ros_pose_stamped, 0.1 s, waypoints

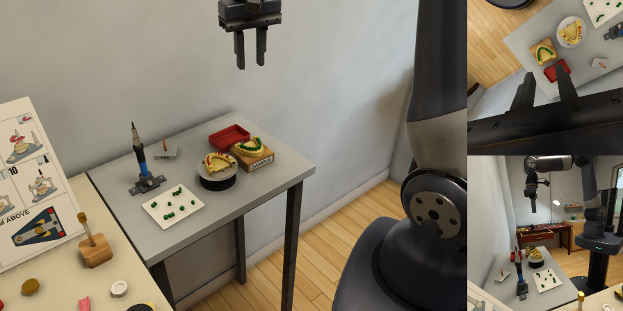R 467 -185 292, 0 0 -100, 64 77 0, 32. Base. Camera 127 452 599, 42 -68 -60, -87 -49 -5
pose: {position: {x: 0.4667, y: -0.1846, z: 0.2921}, orientation: {x: 0.342, y: 0.940, z: 0.002, w: 0.000}}
gripper: {position: 0.0319}
base: {forward: 0.0000, left: 0.0000, turn_left: 0.000}

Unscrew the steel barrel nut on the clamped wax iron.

pose: {position: {x: 0.4899, y: -0.1655, z: 0.2881}, orientation: {x: 0.386, y: 0.923, z: 0.000, w: 0.004}}
base: {forward: -0.0010, left: 0.0000, turn_left: 0.000}
